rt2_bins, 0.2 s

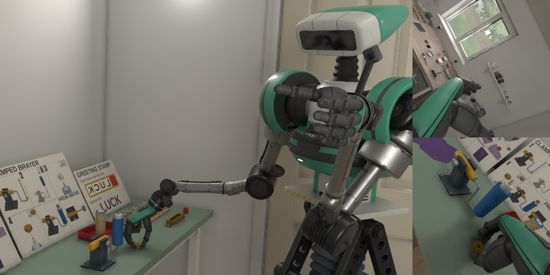R 322 -595 16, 1 0 -100, 96 -28 1, 20, tips 15 27 124, 24 62 126, 6 61 125, -10 40 66, -21 39 59. L 475 420 608, 98 -9 15, -11 -98 14, 96, tips 15 12 123, 21 -106 124, 4 -106 125, -13 -107 122, -28 -104 102. Base. Camera 945 1005 658, -47 -87 -15, -88 47 5

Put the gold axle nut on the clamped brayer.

0 128 128 128 128 128 128 248 129 134 126 128 125 127 128 125 127 128 128 127 128 129 126 128 128 128 128 128 128 0 128 128 128 128 128 128 128 128 128 128 128 128 128 128 128 128 128 128
